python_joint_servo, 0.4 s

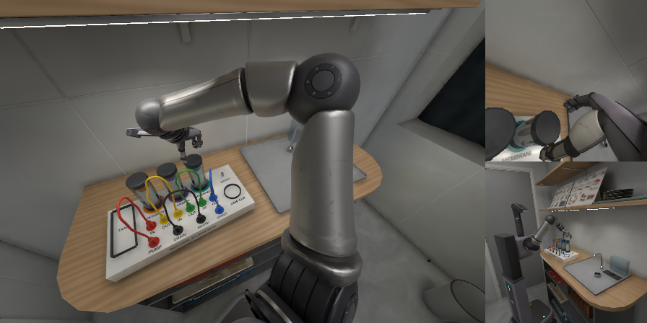R joints 154 29 32 104 -77 -76 105, 504 -198 1071, 0 1 -100, 55 -83 -1, 73, tips 13 -3 104, 20 82 105, 5 82 106, -8 34 55. Torso joints 736. Base. Head -43 45. Camera 111 -57 1411, 52 -48 -70, -68 -74 0
arm.servo_j([2.684, 0.506, 0.561, 1.815, -1.346, -1.335, 1.825])
arm.gripper.move(0.073)
arm.move_thumb(0.013, -0.003, 0.104)
arm.move_index(0.020, 0.082, 0.105)
arm.move_middle(0.005, 0.082, 0.106)
arm.move_ring(-0.008, 0.034, 0.055)
torso.move(0.736)
base.move(0.000, 0.000, 0.000)
head.move(-0.742, 0.780)

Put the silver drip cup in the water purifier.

arm.servo_j([2.697, 0.488, 0.569, 1.779, -1.314, -1.373, 1.819])
arm.move_thumb(0.013, -0.004, 0.104)
arm.move_index(0.021, 0.083, 0.105)
arm.move_ring(-0.008, 0.034, 0.056)
